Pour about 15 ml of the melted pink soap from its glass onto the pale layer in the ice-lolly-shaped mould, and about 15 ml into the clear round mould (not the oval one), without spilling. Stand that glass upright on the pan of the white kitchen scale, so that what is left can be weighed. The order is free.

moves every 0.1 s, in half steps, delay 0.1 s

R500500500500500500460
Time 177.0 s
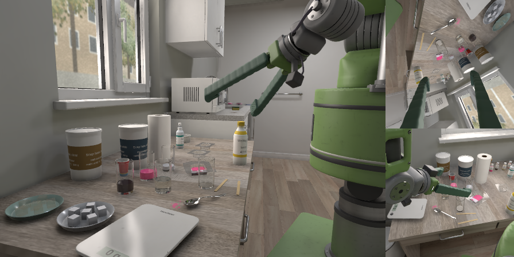C508 R528508425455553572411473464140e589374391

R494502503500500500460
R483506507500498498460
R463514512497494494500
R444524519494488489500
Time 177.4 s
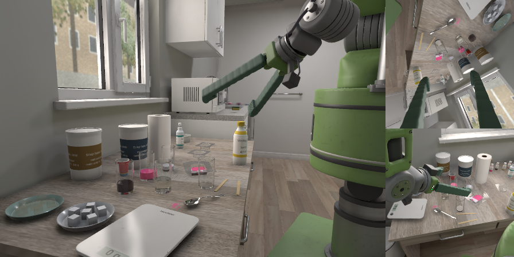C508 R525508426455554571411474463140e588374391

R427534526491482483460
R418538531491480479460
R416542532491480479462
R416542532491480481500
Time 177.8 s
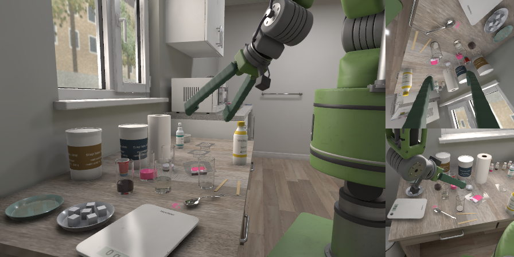C508 R509516432455564563413484454111e580375400

R416542534491480483500
R415542536491480483500
R417546536491480483500
R417546536491480483500
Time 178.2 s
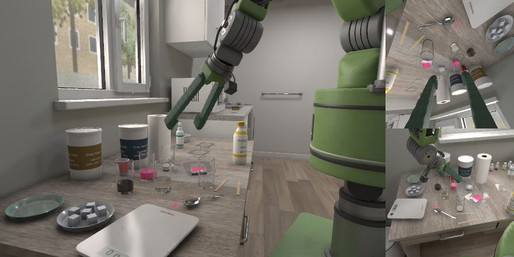C508 R491526439457574552418493443086e569378412

R421548537492482485500
R423550539492482485500
R431554535492484487500
R441554534495490493500
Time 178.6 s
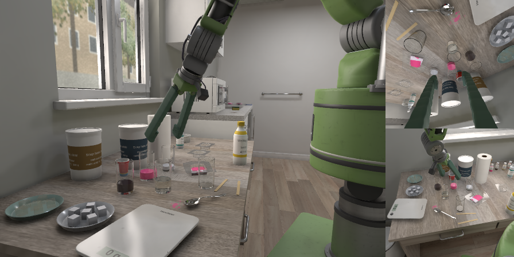C508 R474537448462582543426500433086e558386422

R458544527
R474532516
R489516508
R496506503
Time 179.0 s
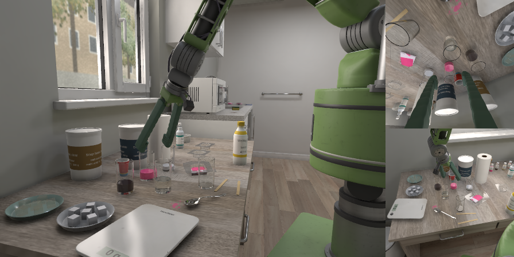C508 R466546453463583540427501431086e550396428

hold
R500500500
hold
R498504500
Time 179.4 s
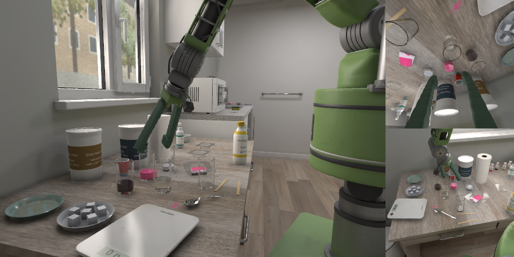C508 R466546453462583540428500431086e550396428

R495510505
R490522512
R484534517
R479546522
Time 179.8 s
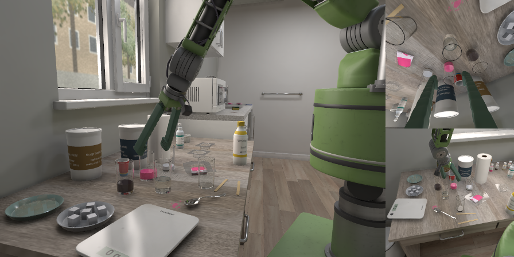C508 R464549455462583540427500431086e548399429

R476554526
R476554528
R480548526
R483536519
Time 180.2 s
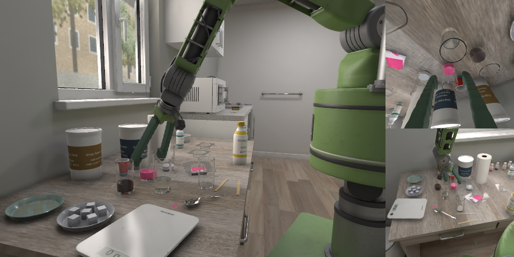C508 R459561460462583540427501431086e542409432

R487522510
R495512505
R498504502
hold
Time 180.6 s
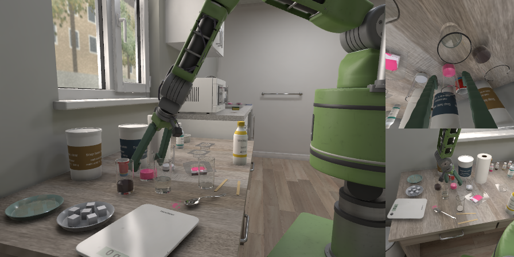C508 R457565463462583540427500431086e540415433

hold
R500500500500500500460
R500500500500500500460
R500500500500500500460
hold
R500500500500500500460
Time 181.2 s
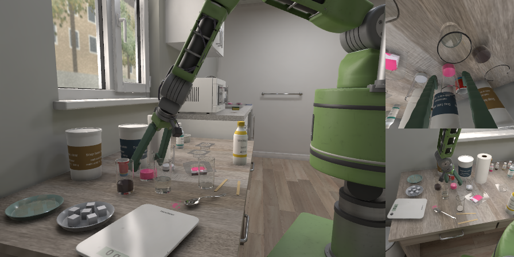C508 R457565463462583540428500431084e540415434

R500500500500500500460
R500500500500500500460
R500500500500500500460
R500500500500500500490
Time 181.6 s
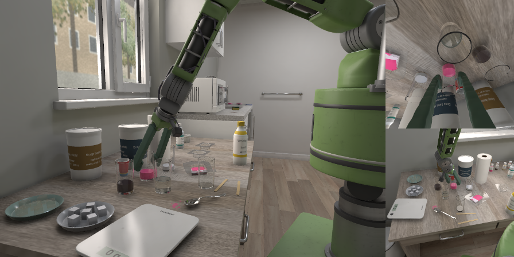C508 R457565463462583540428500431059e540415434

R500500500500500500490
R500500500500500500490
R502494500
R502482500
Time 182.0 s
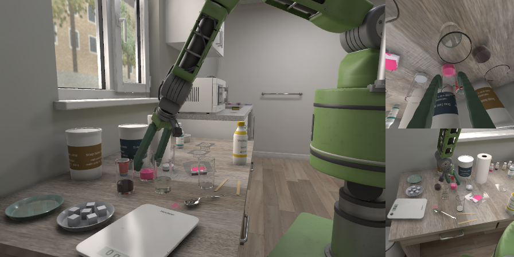C508 R457565463462583540428500431058e540415434

R502460502
R505436505500502500500
R514418512500508500500
R523408519500518498500
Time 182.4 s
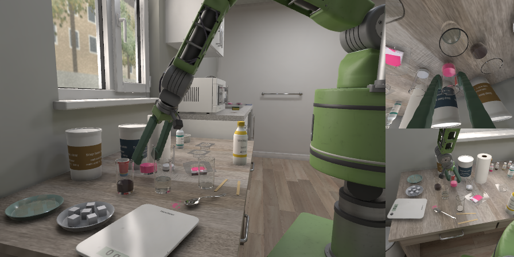C508 R457557463461583540427500431058e543408434

R529414528500528498500
R533430531500534498500
R536444537500536500500
R539454540500538500500
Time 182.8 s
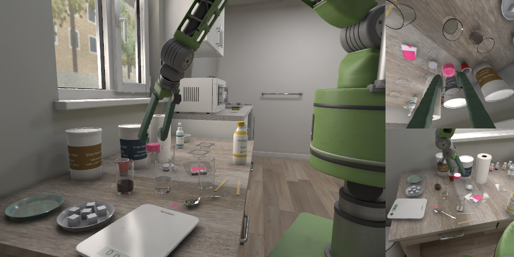C508 R463539469470584546416499446058e549395435

R542464544496536501500
R540474546491534506500
R542484546485532508500
R538492545479530509500
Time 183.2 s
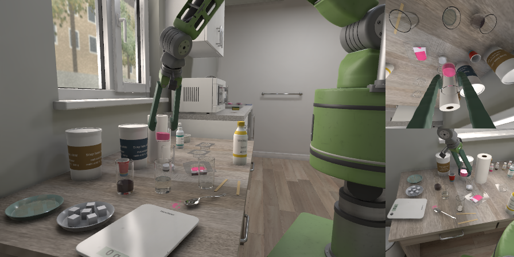C508 R472531478481585549405496470058e553390439

R536498547477528508500
R536504549477528508500
R536508549477526508500
R534512549477526506500
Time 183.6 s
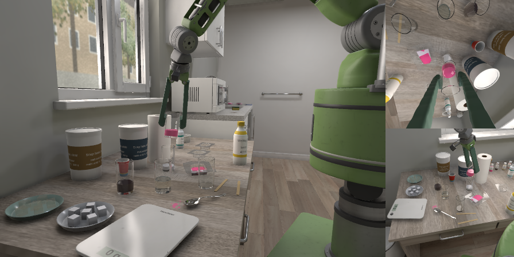C508 R480531488484591538401486493058e558384450

R533518551475526506500
R531524554475526506500
R531528554474524504500
R529532554474524502500
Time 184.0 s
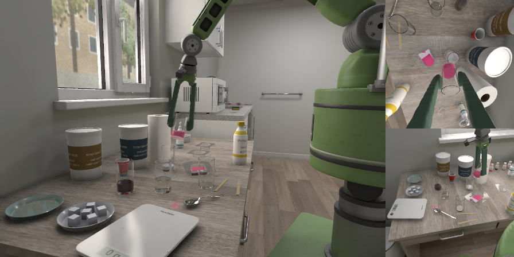C508 R488535500486596523403482516058e561383463

R527536554472524502500
R527538552472522502500
R524538551472522501500
R520540549472522501500
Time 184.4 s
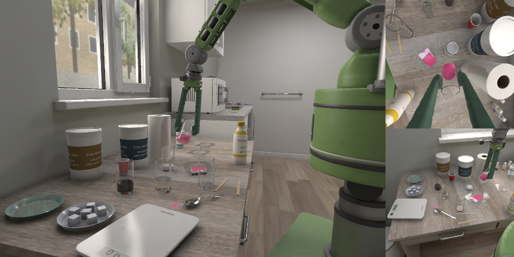C508 R494543512487599504408486536058e562389479

R516546550470518503500
R516550550468516505500
R514552546471514507500
R511554541475510508500
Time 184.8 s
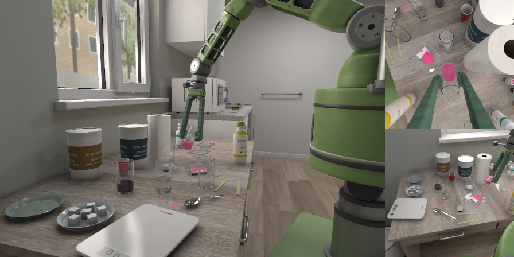C508 R498553523486597483414496551058e563403497

R507546529483504507500
R505534517493502505500
R501518506
R500506502500500502500
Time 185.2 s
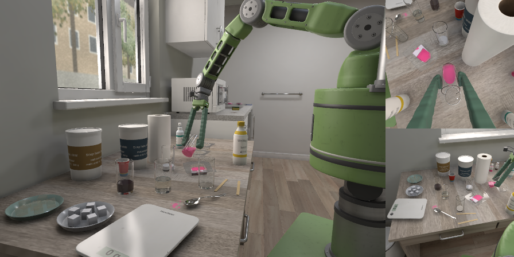C508 R499563529480593470416500555058e565417508

hold
hold
hold
hold
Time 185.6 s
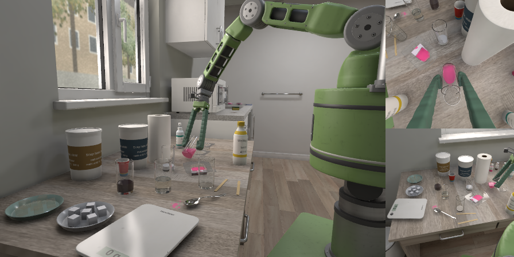C508 R499564530480593470416500555058e565417509

R500500500498500500500
R500504500496500501500
R500508500492500503500
R500510498489500508500
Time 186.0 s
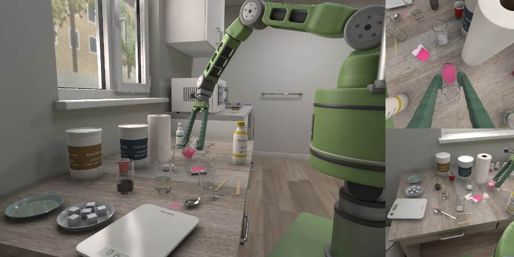C508 R499564530480593469416500555058e565418509

R498508500485500510500
R500508500484500511500
R500508500484502513500
R502506500484502513500
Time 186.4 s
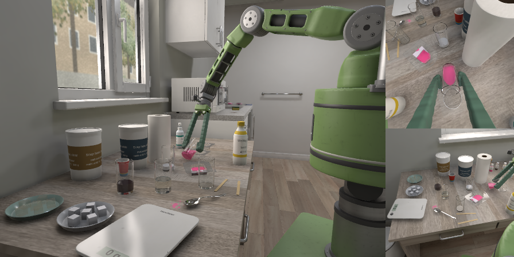C508 R499566530474588459416501554058e567425514

R500502502482500513500
R500500502482500513500
R500500500482500513500
R502500500484500511500
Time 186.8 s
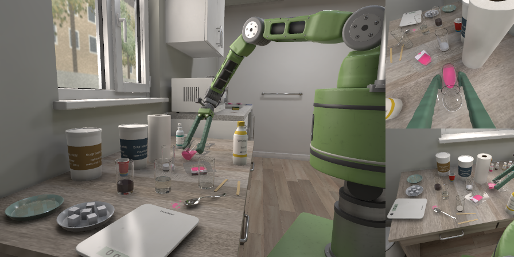C508 R499567530466579448416500555058e571434520

R500502502487500508500
R500500502489502508500
R502498500493500507500
R500500500495500505500
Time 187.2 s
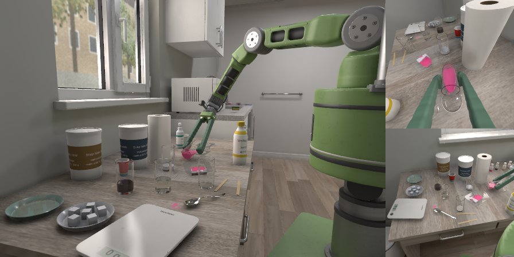C508 R499567530461570441416500555058e574442524

hold
hold
hold
hold
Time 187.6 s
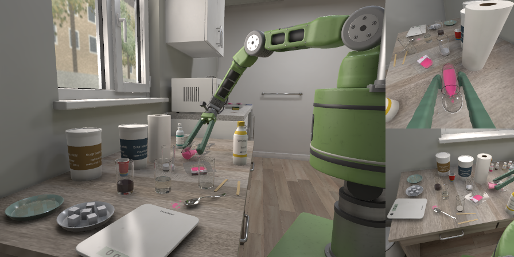C508 R499568530460568439416500555058e575444525

hold
hold
hold
hold
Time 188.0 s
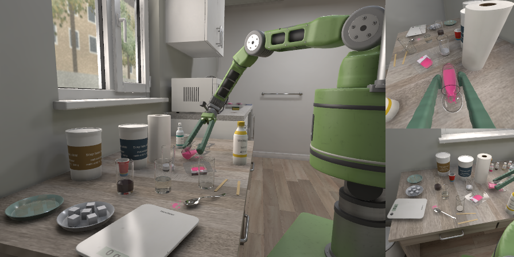C508 R499567530460568439416500555058e575444525

hold
hold
R500498500504500497500
R500498500507500495500
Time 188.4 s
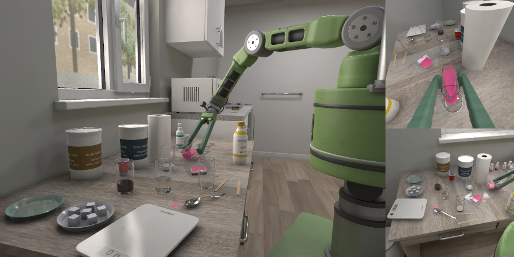C508 R499567530460568439416500555058e575444525

R500498498511500492500
R500498498516500489500
R500496498520500487500
R500494500522500484500
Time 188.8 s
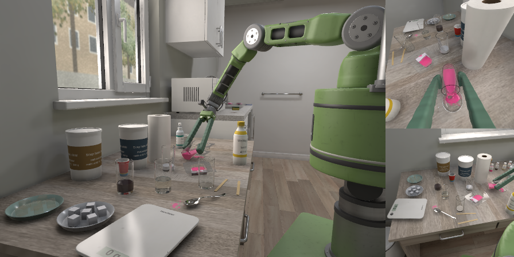C508 R499567530463575445417500555058e572437522

R500494500523498482500
R500488500523498482500
R499478496522500484500
R500468490518500489500
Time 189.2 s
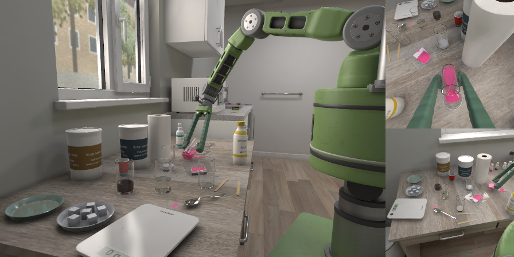C508 R499566530473587459416500555058e568424515

R501464471513496492500
R502464447509494492500
R500472423503492495500
R501480409500490498500
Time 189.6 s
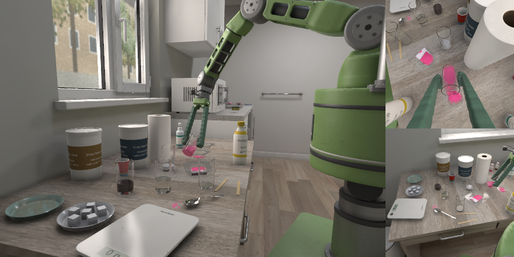C508 R499559523480593469416499554058e565411505

R502490402498490498500
R500494401498490500500
R500498399498488500500
R502498400498488498500
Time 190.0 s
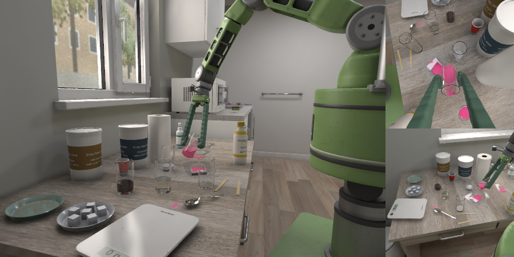C508 R500556502483593469412499547058e562402494

R502498400498490500500
R501500405498490500500
R501502419498490500500
R500506435498492500500
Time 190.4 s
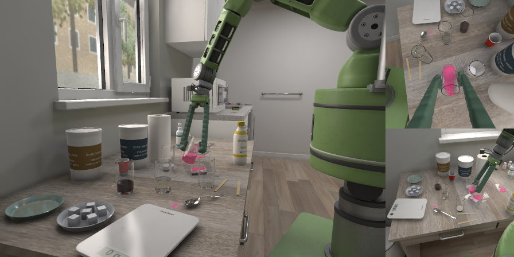C508 R500556480485594468408499540058e558398483

R500510460
R499512480498498500500
R499508494
hold
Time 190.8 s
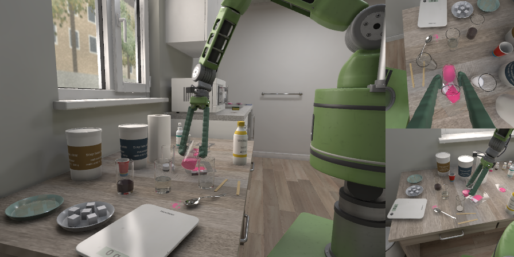C508 R500558470487593467407500536058e556398478

R500498500
hold
hold
R500502500496500501500
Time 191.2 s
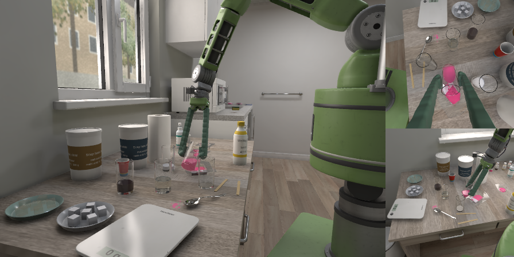C508 R500559470487593466407500536058e555398478

R500504498492500503500
R499508496487500506500
R501512494481500507500
R499514496475500510500
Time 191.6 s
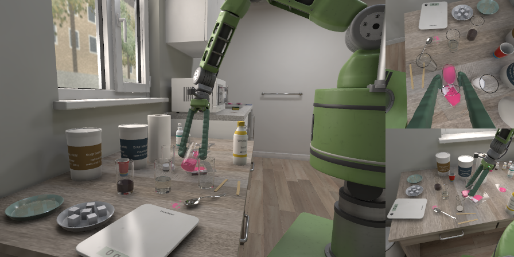C508 R500560470485591461407500536058e555401481

R497514496473500510500
R497512496473500510500
R500510498475502510500
R500508500477502510500
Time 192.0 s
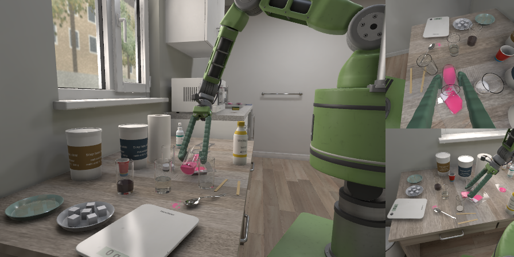C508 R499563469479581445407501536058e555411491

R500508502479500509500
R500508502479500509500
R502508502481500509500
R503506504483502507500
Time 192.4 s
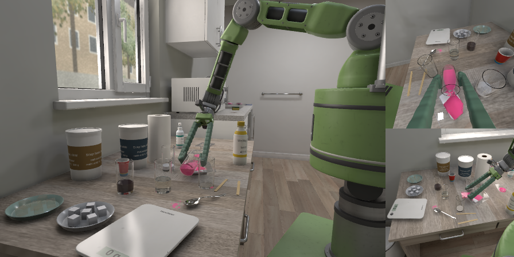C508 R499565469474568432407500536058e556422500

R502504502487500506500
R500502502492500503500
R500502500496500501500
R500500500498500500500
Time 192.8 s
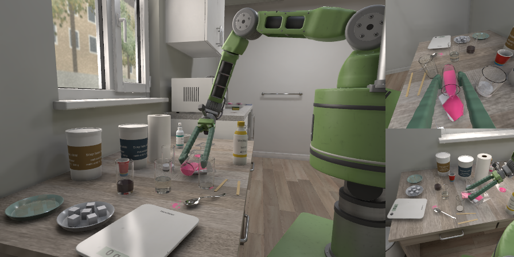C508 R500566469471560425407500536058e557430505

hold
hold
hold
hold
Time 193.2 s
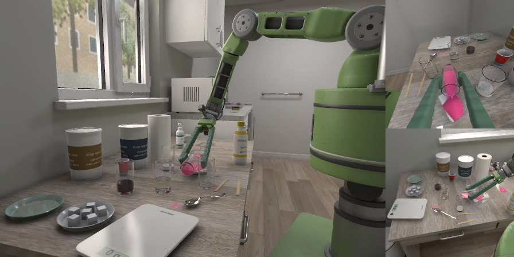C508 R500566469471559425407500536058e557430505

hold
hold
hold
hold
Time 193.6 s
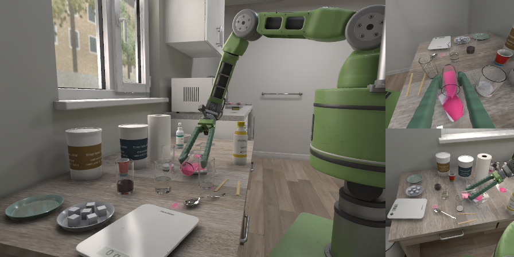C508 R500566469471559425407500536058e557430505

hold
R500500500504500499500
R500498498508500497500
R498494498513500494500
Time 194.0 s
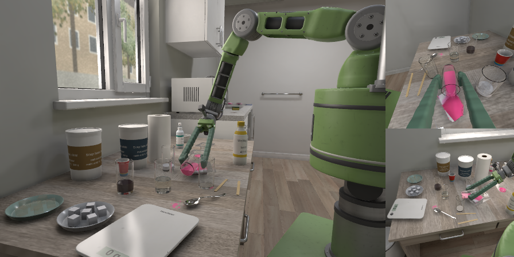C508 R500566469471560425407500536058e557430505

R498492498521500493500
R499488496525500490500
R501486496526500488500
R500484498528498487500
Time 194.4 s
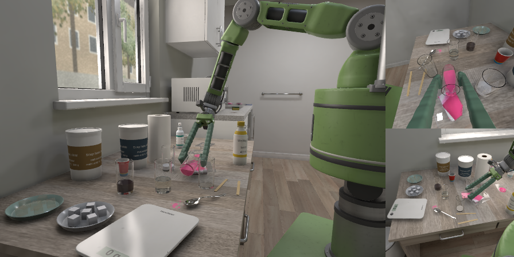C508 R499564469474571435407500537058e556419498

R498480500527498490500
R499470504525500490500
R502466514523502490500
R501470534517502491500
